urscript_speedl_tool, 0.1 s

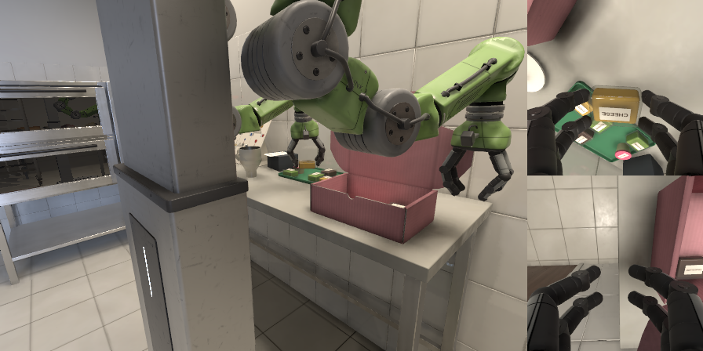R 441 196 553, 3 100 3, -64 0 77, 32, tips 18 -24 146, 18 24 146, -18 24 147, -18 -24 146. L 145 200 932, 10 97 21, -99 8 12, 57, tips 18 37 147, 18 -37 147, -18 -37 147, -18 37 147. Base. Camera 315, -1 26 97, 100 4 0

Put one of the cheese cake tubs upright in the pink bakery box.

speedl(in_tool([0.000, 0.000, 0.000, 0.00, 0.00, 0.00]), a=5) # right
rq_move(190) # right
set_thumb([0.000, 0.000, 0.000]) # right
set_index([0.000, 0.000, 0.000]) # right
set_middle([0.000, 0.000, 0.000]) # right
set_ring([0.000, 0.000, 0.000]) # right
speedl(in_tool([0.198, -0.149, -0.060, 0.17, 0.04, 0.86]), a=5) # left
rq_move(169) # left
set_thumb([0.000, 0.000, 0.000]) # left
set_index([0.000, 0.000, 0.000]) # left
set_middle([0.000, 0.000, 0.000]) # left
set_ring([0.000, 0.000, 0.000]) # left
set_base([0.000, 0.000, 0.00])
